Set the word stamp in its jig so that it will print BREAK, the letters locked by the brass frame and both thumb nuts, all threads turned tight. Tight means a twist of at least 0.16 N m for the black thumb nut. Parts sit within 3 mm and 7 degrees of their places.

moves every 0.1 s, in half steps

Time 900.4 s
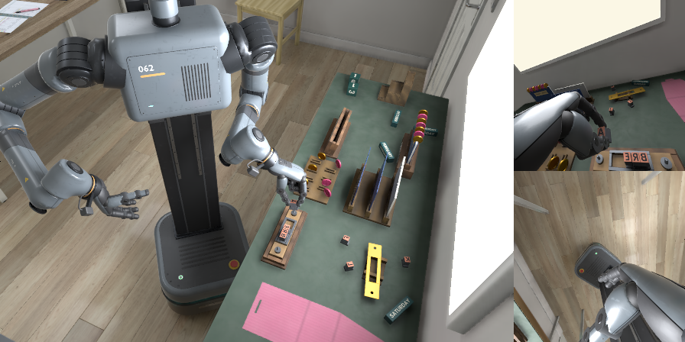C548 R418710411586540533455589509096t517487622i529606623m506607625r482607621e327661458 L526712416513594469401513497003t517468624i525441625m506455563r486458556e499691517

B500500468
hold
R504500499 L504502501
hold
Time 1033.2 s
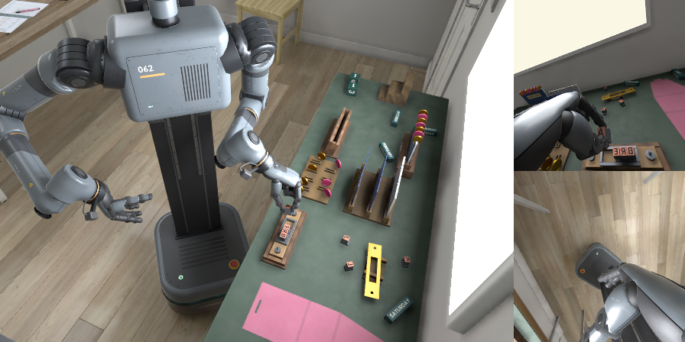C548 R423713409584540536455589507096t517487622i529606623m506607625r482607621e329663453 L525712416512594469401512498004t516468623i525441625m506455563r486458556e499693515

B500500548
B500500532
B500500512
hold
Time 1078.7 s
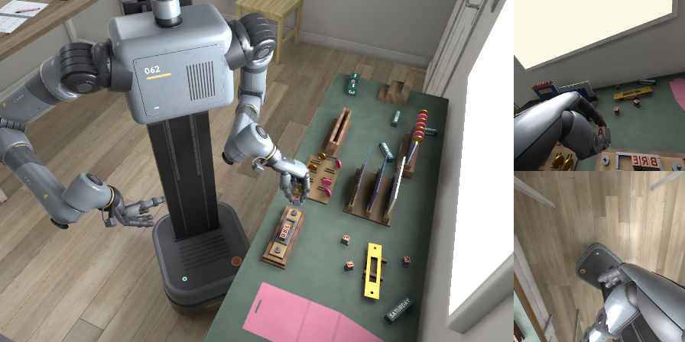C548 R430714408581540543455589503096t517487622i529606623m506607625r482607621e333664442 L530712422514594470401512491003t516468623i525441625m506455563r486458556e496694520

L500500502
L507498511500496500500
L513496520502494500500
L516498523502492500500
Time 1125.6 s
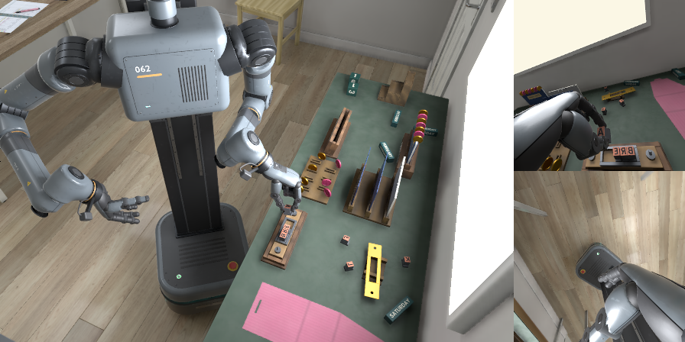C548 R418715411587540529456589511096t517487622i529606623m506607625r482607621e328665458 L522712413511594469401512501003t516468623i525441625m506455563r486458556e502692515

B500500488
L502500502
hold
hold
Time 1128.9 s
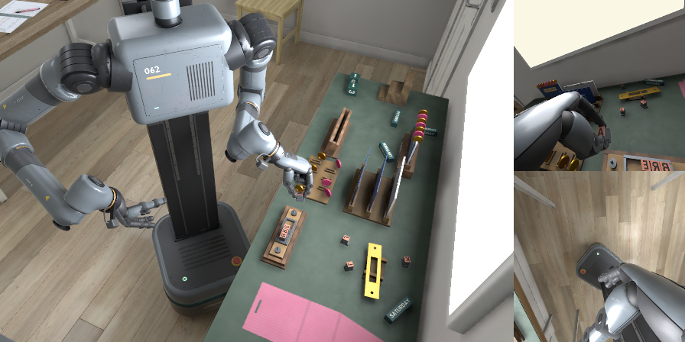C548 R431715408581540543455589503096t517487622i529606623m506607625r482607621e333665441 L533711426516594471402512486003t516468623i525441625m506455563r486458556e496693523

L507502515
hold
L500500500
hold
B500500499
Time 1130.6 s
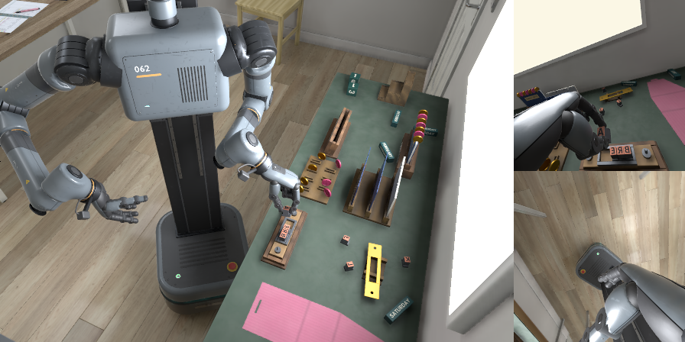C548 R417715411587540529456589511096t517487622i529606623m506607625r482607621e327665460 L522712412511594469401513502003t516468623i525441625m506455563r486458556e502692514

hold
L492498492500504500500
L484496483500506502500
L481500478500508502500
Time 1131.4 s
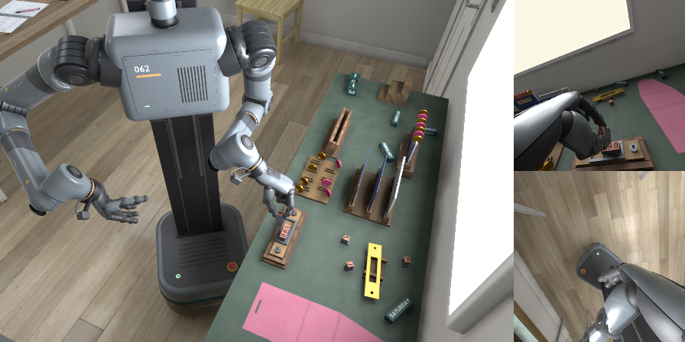C548 R417715411587540529456589511096t517487622i529606623m506607625r482607621e327665460 L518712408509594468401512508003t516468623i525441625m506455563r486458556e501694510

L500500500 B500500501
B500500511
B500500529
R502500500 L502500502 B500500546
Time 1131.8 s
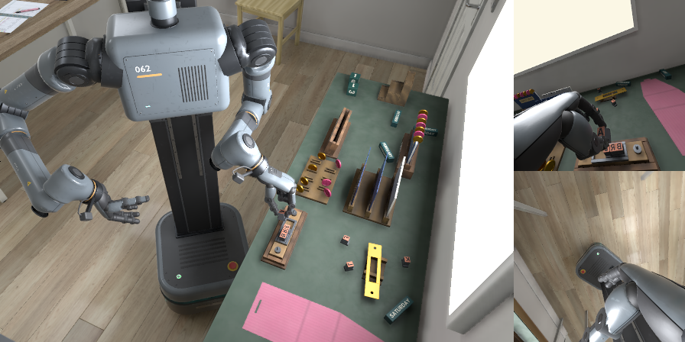C548 R420715410586540531456589509096t517487622i529606623m506607625r482607621e328665456 L520712410510594469401512504003t516468623i525441625m506455563r486458556e500694512

B500500553
B500500547
B500500532
hold
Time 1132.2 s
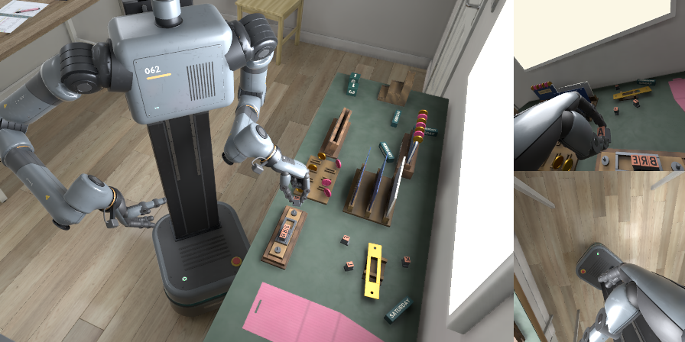C548 R431715408581540543454589503096t517487622i529606623m506607625r482607621e334665440 L531712422514594470401512490003t516468623i525441625m506455563r486458556e496694520

L498498498
L498500498
hold
R500500500
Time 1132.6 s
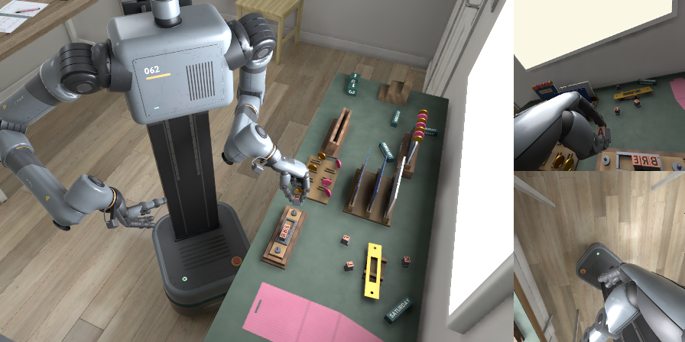C548 R431716408581540543455589503096t517487622i529606623m506607625r482607621e333665441 L530712422514594470401512491003t516468623i525441625m506455563r486458556e496694520

Lt505484495
hold
hold
L507498511500496500500
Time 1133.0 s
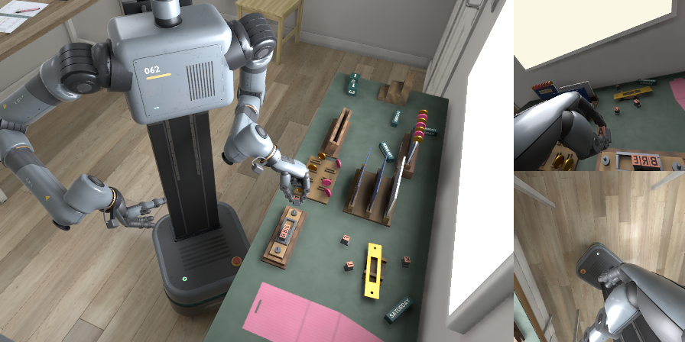C548 R430716408581540543455589503096t517487622i529606623m506607625r482607621e333665441 L530712422514594470401512491003t517468623i525441625m506455563r486458556e496694520

L513496520500494500500
L516498525500492500500
L516504525500492498500
L509502514
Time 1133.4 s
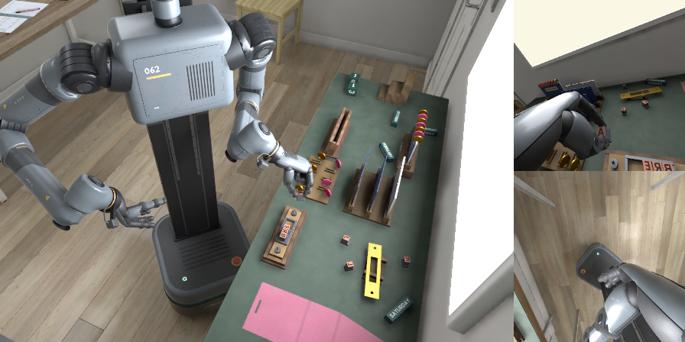C548 R431716408581540543455589503096t517487622i529606623m506607625r482607621e333665441 L533712427516594471402512485003t517468623i525441625m506455563r486458556e495692524

hold
L500500500
hold
B500500498
B500500488
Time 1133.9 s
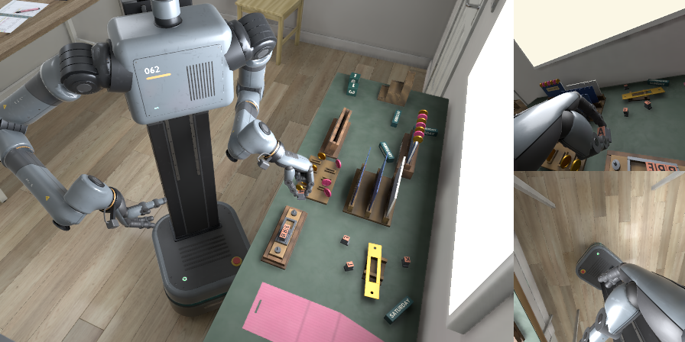C548 R430716408581540543455589503096t517487622i529606623m506607625r482607621e333665441 L534712427517594471402513485003t517468623i525441625m506455563r486458556e495692524

B500500471
R498500500 B500500455
L498500498 B500500448
B500500453
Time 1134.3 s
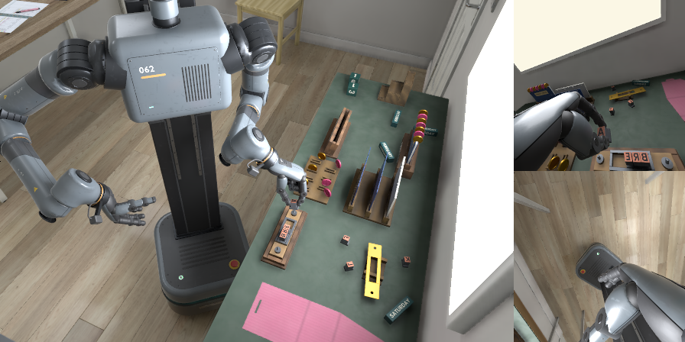C548 R421716410585540533455589508096t517487622i529606623m506607625r482607621e329665454 L526712417513594469401513496003t517468623i525441625m506455563r486458556e499692517

B500500468
hold
R504500499 L502500502
hold
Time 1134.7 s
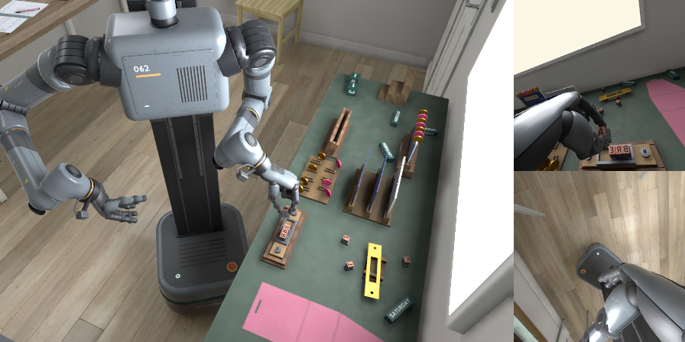C548 R417716411587540528456589511096t517487622i529606623m506607625r482607621e327665460 L522712412512594469401513502003t517468623i525441625m506455563r486458556e501692514

hold
Lt503484495
hold
hold
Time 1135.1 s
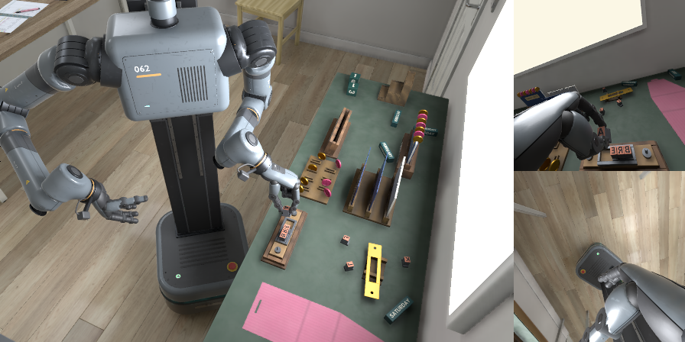C548 R418716411587540529456589511096t517487622i529606623m506607625r482607621e327665460 L522712412512594469401513502003t517468623i525441625m506455563r486458556e501692514

L500500498
L492498492500504502500
L484496483502506502500
L481498480500508500500
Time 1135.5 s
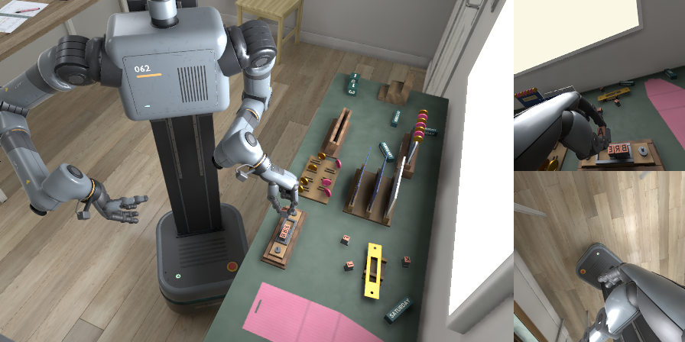C548 R418716411587540529456589511096t517487622i529606623m506607625r482607621e327665460 L521711411510595469401512504003t517468623i525441625m506455563r486458556e501693512

L483502479498508500500
L491504488
L497502497
hold
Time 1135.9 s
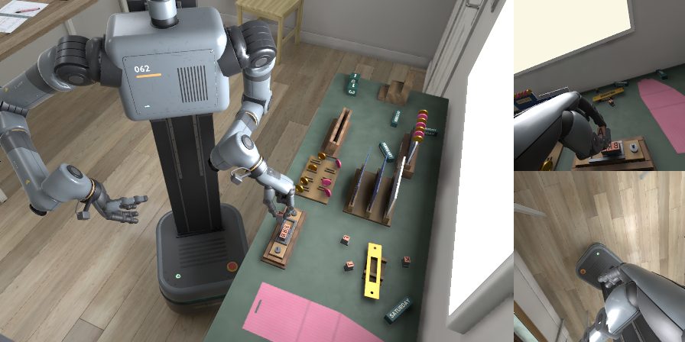C548 R418716411587540529456589511096t517487622i529606623m506607625r482607621e327665460 L518712408509594468401512508003t517468623i525441625m506455563r486458556e501694510

hold
B500500505
B500500520
B500500539
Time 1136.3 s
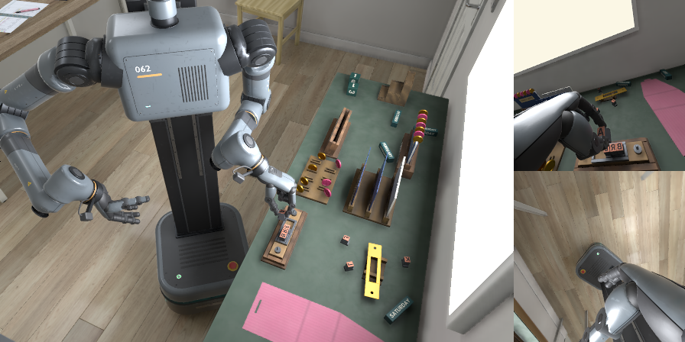C548 R420716410586540532456589509096t517487622i529606623m506607625r482607621e328665458 L520712410510594468401512504003t517468623i525441625m506455563r486458556e500694512

B500500551
R504500499 B500500551
L502500502 B500500540
B500500522
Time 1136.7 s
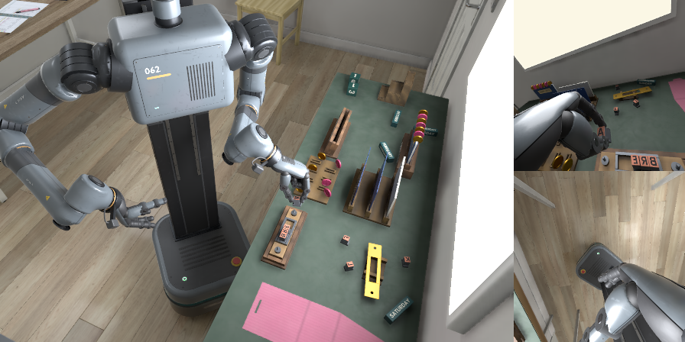C548 R431716408581540543454589503096t517487622i529606623m506607625r482607621e333665441 L531712422514594470401512490003t517468623i525441625m506455563r486458556e495694520

L498498500
R496500501 L498498498
L498500498
hold
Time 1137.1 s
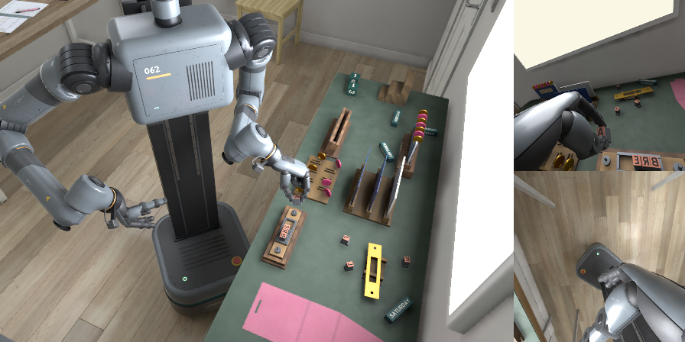C548 R431716408581540543455589503096t517487622i529606623m506607625r482607621e334665440 L530712422514594470401512490003t517468623i525441625m506455563r486458556e495694521

hold
hold
L500500502
L506498509500496500500
L513496520502494500500
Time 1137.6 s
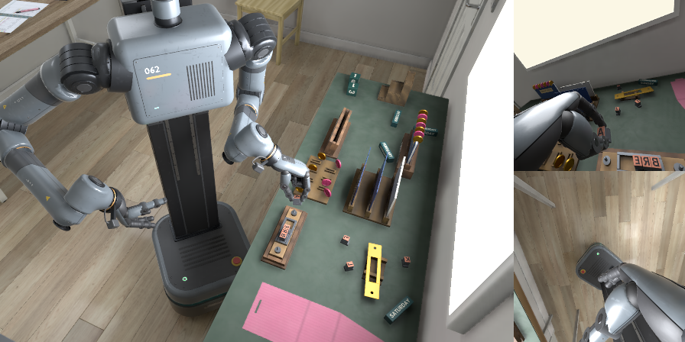C548 R431716408581540543455589503096t517487622i529606623m506607625r482607621e333665441 L531712423515594470401512489003t517468623i525441625m506455563r486458556e495694521

L516498525502494500500
L516502523500494498500
L509502512
L503502503500498500500
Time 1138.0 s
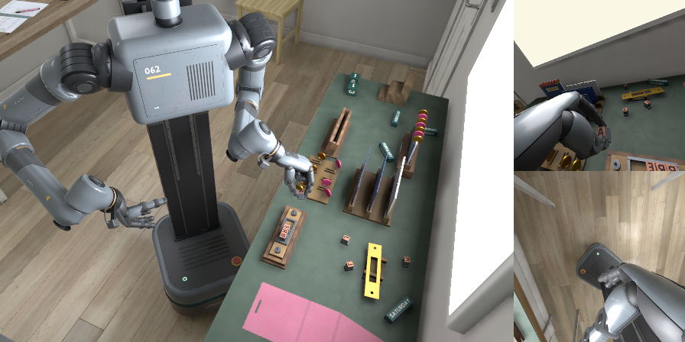C548 R431716408581540543455589503096t517487622i529606623m506607625r482607621e333665441 L534712427517594471402513485003t517468623i525441625m506455563r486458556e494692524

L500500500
hold
B500500499
B500500489
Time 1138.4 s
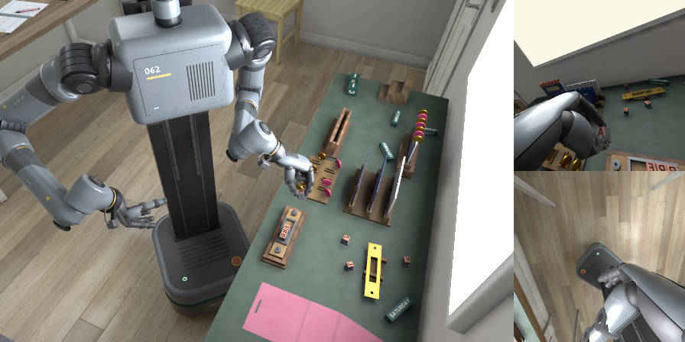C548 R431716408581540543455589503096t517487622i529606623m506607625r482607621e333665441 L534712427516594471402513485003t517468623i525441625m506455563r486458556e494692524

B500500471
R498500500 B500500453
L498500498 B500500447
B500500453
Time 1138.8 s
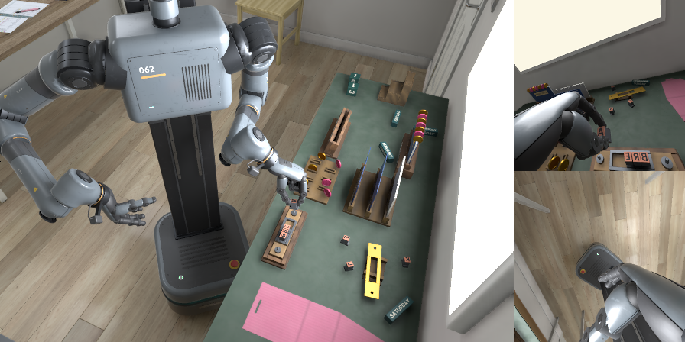C548 R422716409585540534455589508096t517487622i529606623m506607625r482607621e329665454 L526712417513594469401513497003t517468623i525441625m506455563r486458556e498692517

B500500468
hold
R504500499 L502500502
hold
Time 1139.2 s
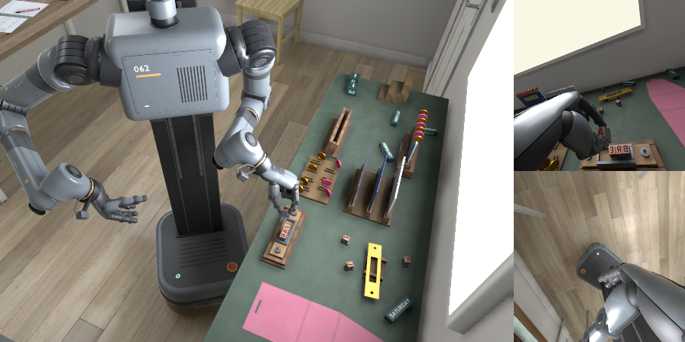C548 R417716411587540528456589511096t517487622i529606623m506607625r482607621e327665460 L522712412511594469401513503003t517468623i525441625m506455563r486458556e500692514

hold
hold
L500500500
hold
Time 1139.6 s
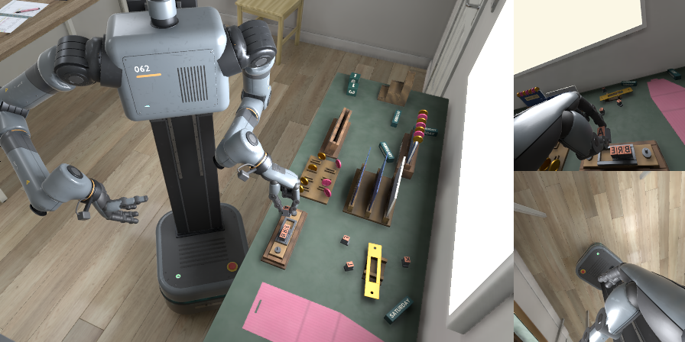C548 R418716411587540529456589511096t517487622i529606623m506607625r482607621e328665460 L522712412511594469401513502003t517468623i525441625m506455563r486458556e500692514

hold
hold
L498500498
L492498492500504500500
L484496483500506502500
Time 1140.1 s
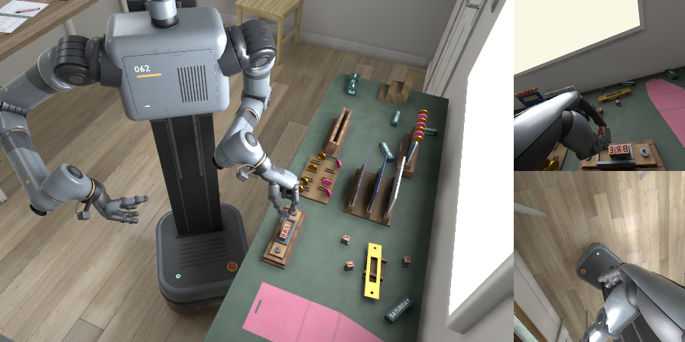C548 R418716411587540529456589511096t517487622i529606623m506607625r482607621e327665460 L521711411511594469401512504003t517468623i525441625m506455563r486458556e500692514

L481498480500508502500e516510480
L481502480500508500500e521506483
L489502488e510502491
Le502500498
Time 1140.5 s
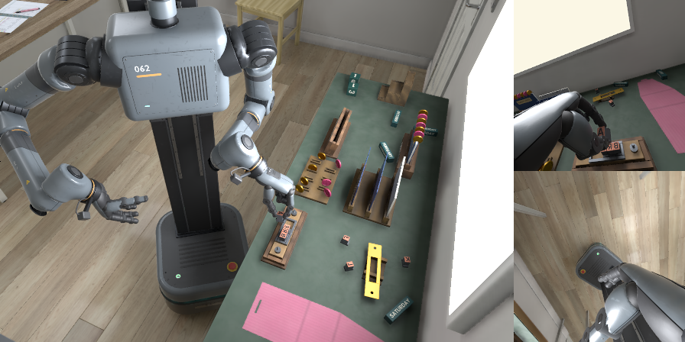C548 R418716411587540529456589511096t517487622i529606623m506607625r482607621e327665460 L518712408509594468401512508003t517468623i525441625m506455563r486458556e503694510

L500500500
L500500500
B500500502
B500500512
B500500529
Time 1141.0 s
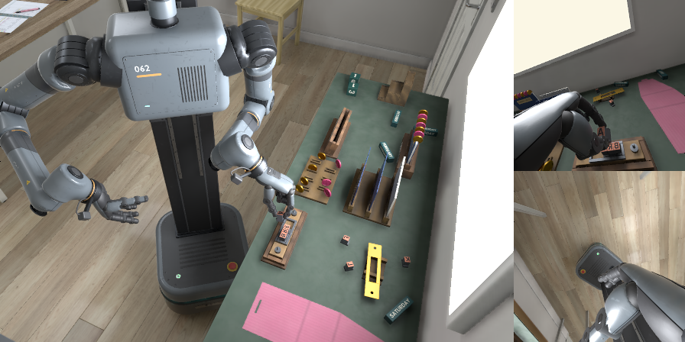C548 R418716410587540529456589510096t517487622i529606623m506607625r482607621e328665459 L519712408509594468401512507003t517468623i525441625m506455563r486458556e502694511

R502500500 B500500546
L502500502 B500500553
B500500547
B500500532
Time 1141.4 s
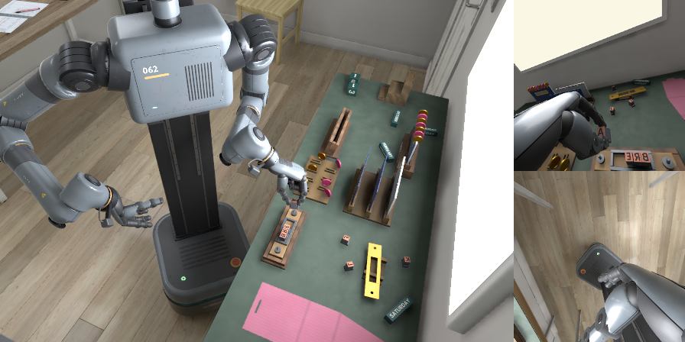C548 R430716408582540542455589504096t517487622i529606623m506607625r482607621e333665442 L529712421514594470401512493003t517468623i525441625m506455563r486458556e498694519

hold
R496500501 L498500498
hold
hold
